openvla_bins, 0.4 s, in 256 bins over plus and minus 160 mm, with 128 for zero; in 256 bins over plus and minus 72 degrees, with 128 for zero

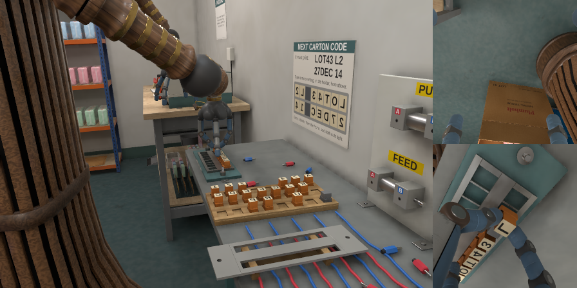R 1 0 1320, 5 96 29, 100 -6 2, 15, tips 0 -18 178, 115 0 177, 0 17 178, -118 0 176. L -201 -227 1609, 5 95 30, 93 7 -37, 195, tips 0 110 179, 110 0 179, 0 -110 179, -110 0 179. Base. Camera 1271, -5 -95 -30

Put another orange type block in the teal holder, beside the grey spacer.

129 130 128 128 128 128 1 128 128 128 128 128 128 128 128 128 128 128 128 128 128 128 128 128 128 255 128 128 128 128 128 128 128 128 128 128 128 128 128 128 128
